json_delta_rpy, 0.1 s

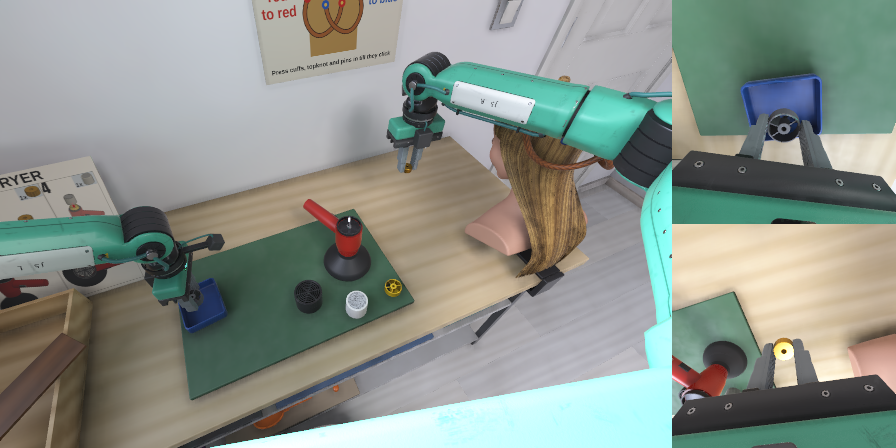R 689 -270 196, -1 0 -100, 15 -99 0, 23. L 485 243 68, -1 0 -100, -100 -8 1, 38. Base. Head -9 49. Camera 133 -11 667, 64 -10 -76, -15 -99 0

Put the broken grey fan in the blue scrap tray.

{"right": {"grip": 0.16}, "left": {"position": {"x": 0.4, "y": -0.4, "z": 0.5}, "grip": 0.30}}
